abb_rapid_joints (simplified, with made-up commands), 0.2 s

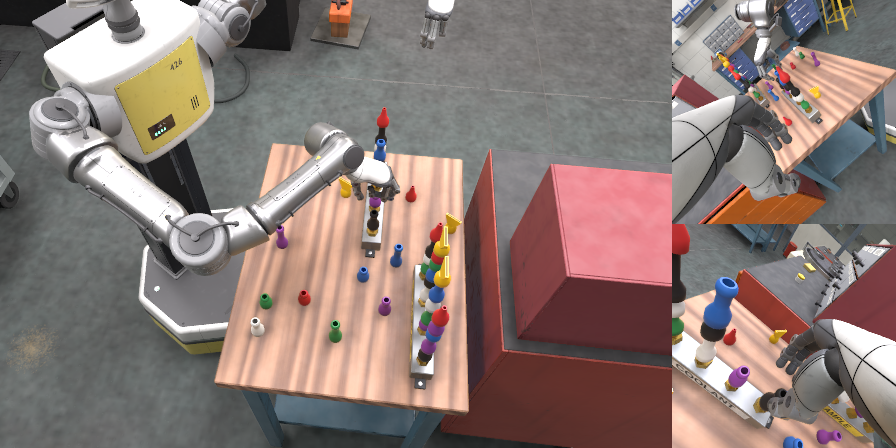R joints 78 17 -61 85 -128 71 -137, 583 190 172, 1 1 -100, 78 62 1, 42, tips 14 22 134, 26 80 135, 7 79 135, -11 43 68. L joints 3 111 -9 81 148 -82 -82, 438 640 297, 0 0 -100, -37 93 0, 42, tips 14 -21 134, 26 -80 135, 6 -80 135, -11 -43 71. Torso joints 741. Base. Camera 987 -465 1196, -34 43 -83, 78 62 0
T_ROB_R: MoveAbsJ [77.9,17.0,-61.3,84.8,-127.5,71.1,-137.4], v10, fine, tool0;
T_ROB_R: g_MoveTo 41.6;
T_ROB_R: Set_thumb [13.8,21.5,134.1];
T_ROB_R: Set_index [25.8,79.6,135.3];
T_ROB_R: Set_middle [6.7,79.0,135.3];
T_ROB_R: Set_ring [-10.6,43.0,68.3];
T_ROB_L: MoveAbsJ [3.4,110.6,-8.7,80.5,147.7,-82.2,-82.3], v10, fine, tool0;
T_ROB_L: g_MoveTo 42.2;
T_ROB_L: Set_thumb [13.8,-21.4,133.9];
T_ROB_L: Set_index [26.0,-79.6,135.2];
T_ROB_L: Set_middle [6.5,-80.0,135.3];
T_ROB_L: Set_ring [-10.6,-43.4,71.0];
Set_torso [741.0];
Set_base [0.0,0.0,0.0];

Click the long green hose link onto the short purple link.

T_ROB_R: MoveAbsJ [76.4,23.2,-61.1,88.0,-126.3,71.1,-137.2], v300, fine, tool0;
T_ROB_R: g_MoveTo 42.0;
T_ROB_R: Set_thumb [14.0,22.1,133.5];
T_ROB_R: Set_index [25.7,79.7,135.3];
T_ROB_R: Set_middle [6.3,79.3,135.0];
T_ROB_R: Set_ring [-10.6,43.1,71.3];
T_ROB_L: MoveAbsJ [3.4,110.6,-8.7,80.4,147.6,-82.2,-82.4], v10, fine, tool0;
T_ROB_L: g_MoveTo 42.0;
T_ROB_L: Set_thumb [14.0,-20.8,133.9];
T_ROB_L: Set_ring [-10.6,-43.2,71.1];
Set_base [0.1,-0.2,0.0];
